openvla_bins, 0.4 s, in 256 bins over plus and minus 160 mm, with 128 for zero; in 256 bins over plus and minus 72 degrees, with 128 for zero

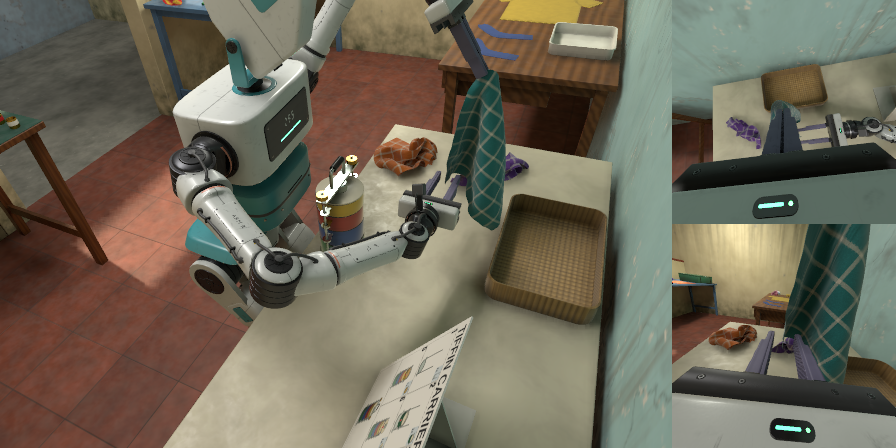R 270 -109 1135, 45 -55 70, 89 26 -37, 36. L 300 -319 967, 54 76 35, -45 62 -64, 2. Base. Camera 855, -6 -75 -66

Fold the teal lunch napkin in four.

128 128 128 128 128 128 39 128 128 128 128 128 128 0 128 128 128
